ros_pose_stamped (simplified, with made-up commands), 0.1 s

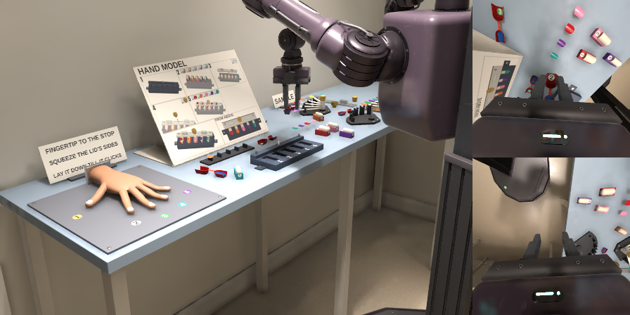R 370 -119 185, -1 0 -100, 85 53 0, 43. L 533 141 105, 0 -1 -100, -65 -76 1, 24. Base. Camera -822 876 493, 87 -35 -34, -38 -93 -3
right_pose: {position: {x: 0.3696, y: -0.1193, z: 0.1847}, orientation: {x: -0.486, y: -0.874, z: 0.001, w: 0.003}}
right_gripper: {position: 0.0429}
left_pose: {position: {x: 0.5333, y: 0.1414, z: 0.1048}, orientation: {x: 0.938, y: -0.348, z: 0.001, w: 0.004}}
left_gripper: {position: 0.0244}
base: {forward: 0.0000, left: 0.0000, turn_left: 0.000}

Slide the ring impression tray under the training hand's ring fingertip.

right_pose: {position: {x: 0.4167, y: -0.1202, z: 0.1620}, orientation: {x: -0.545, y: -0.838, z: 0.000, w: -0.001}}
right_gripper: {position: 0.0404}
left_pose: {position: {x: 0.5336, y: 0.1415, z: 0.1044}, orientation: {x: 0.938, y: -0.348, z: 0.000, w: 0.004}}
left_gripper: {position: 0.0208}
